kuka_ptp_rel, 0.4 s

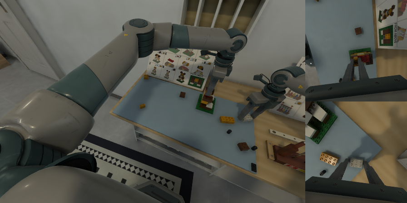R joints 89 38 -100 86 -90 79 16, 675 -253 30, 0 1 -100, 54 -84 -1, 64. L joints 95 8 -96 74 96 -86 -23, 670 -28 122, 0 0 -100, 100 2 0, 14. Torso joints 574. Camera 127 32 576, 59 29 -75, 43 -90 0

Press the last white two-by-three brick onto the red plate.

R: PTP_REL {A1 -0.32, A2 -0.16, A3 0.00, A4 -0.49, A5 0.01, A6 -0.19, A7 -0.32}
R: GRIP(36.2)
L: PTP_REL {A1 -0.62, A2 -0.15, A3 -0.17, A4 -0.32, A5 -0.43, A6 0.35, A7 -0.16}
L: GRIP(0.4)
